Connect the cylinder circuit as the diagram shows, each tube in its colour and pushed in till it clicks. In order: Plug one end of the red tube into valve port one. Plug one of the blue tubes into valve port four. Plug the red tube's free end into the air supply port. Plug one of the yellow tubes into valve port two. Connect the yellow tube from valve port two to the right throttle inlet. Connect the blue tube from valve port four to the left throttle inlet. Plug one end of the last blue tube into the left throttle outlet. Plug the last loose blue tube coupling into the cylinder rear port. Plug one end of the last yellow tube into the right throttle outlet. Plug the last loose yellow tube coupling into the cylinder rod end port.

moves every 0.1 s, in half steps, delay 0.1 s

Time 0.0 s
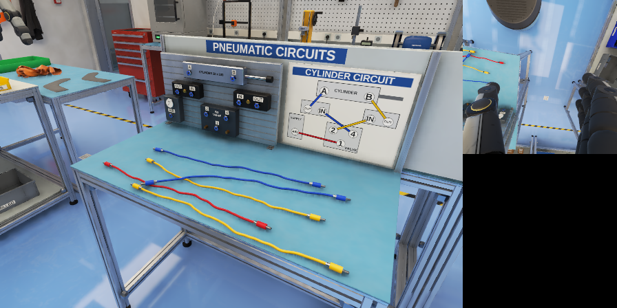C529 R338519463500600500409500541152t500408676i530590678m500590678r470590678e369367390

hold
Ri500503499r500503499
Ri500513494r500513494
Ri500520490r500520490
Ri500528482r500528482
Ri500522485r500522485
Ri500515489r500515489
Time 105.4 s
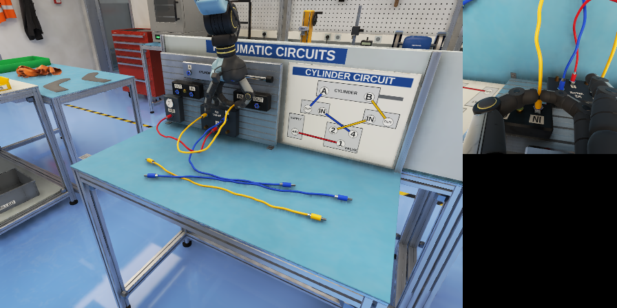C529 R503578476514599509413508548000t500485657i530595676m500509659r470594676e451432396

R499500502
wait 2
Rt500521486i500502499m500468475r500503499
Rt500509494i500514492m500484489r500512494
Rt500494500i500520488m500506499r500522488
Rt500489501i500521487m500514501r500521487
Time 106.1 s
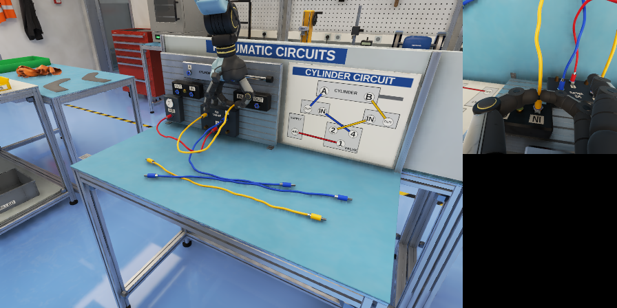C529 R503578476514599508413508548001t500485657i530602673m500509659r470601673e451432396

Rt500489501i500519486m500516501r500516489
Rt500490501i500512491m500513502r500512491
Rt500496501m500505501
Rt500499500m500500501
Rm500499500
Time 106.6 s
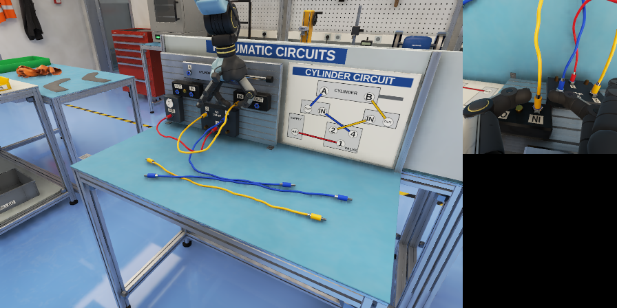C529 R503578476514599508413508548028t500473658i530625657m500525660r470624657e451432397

Rt500501500m500499500
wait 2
R496488495
R490468489
R482456469500502500500
R471462443499508502500
R483480417498518503500
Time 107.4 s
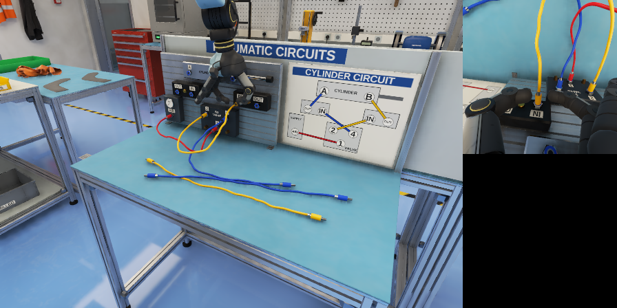C529 R501573473514599508413509548027t500474658i530625657m500524660r470625657e449427394

R517500401497534505500
R550516399496546507500
R566524407497554508500
R567524420497556508500
R565522426499556509500
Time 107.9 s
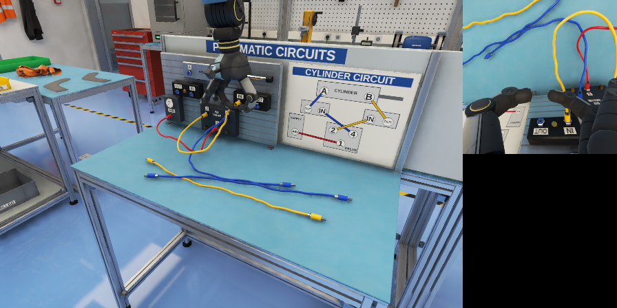C529 R506573451512599503431506572027t500474658i530625657m500524660r470625657e450421386

R563524429499556509500
R567526427500558507500r500500499
R564530427500556507500r500499501
R566532424501556506500
R566534424503552507500
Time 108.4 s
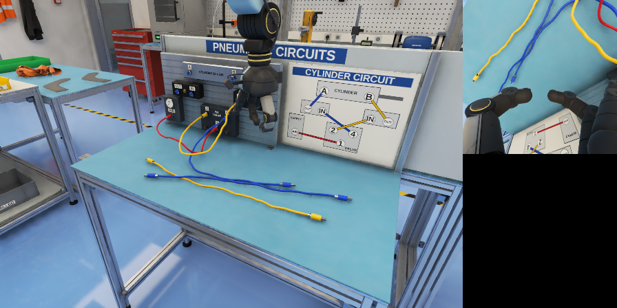C529 R523580432505600499474503597027t500474658i530625657m500524660r470625656e458428380

R565536426504546505500
R558534433502536504500
R549530444502524501500
R533522460500514500500
R518510480
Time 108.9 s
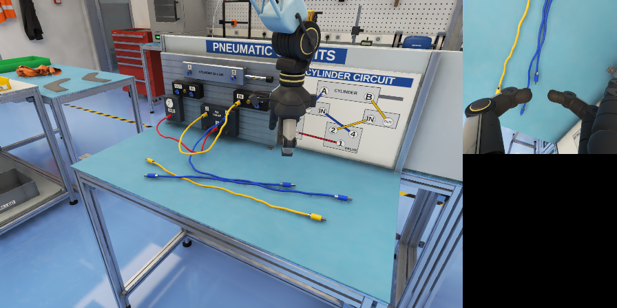C529 R538588414500600500510500599027t500474658i530625657m500524660r470625657e468437373

hold
hold
hold
R495528504501498498500
R492558509501496496500
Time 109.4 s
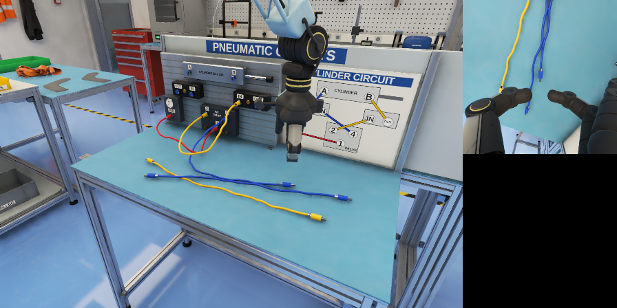C529 R540590412500600500513500599027t500474658i530625657m500524660r470625657e469439372

R488582511499492494500
R491580511499492494500
R490572508501494496500
R494562506501496496500
R498548503
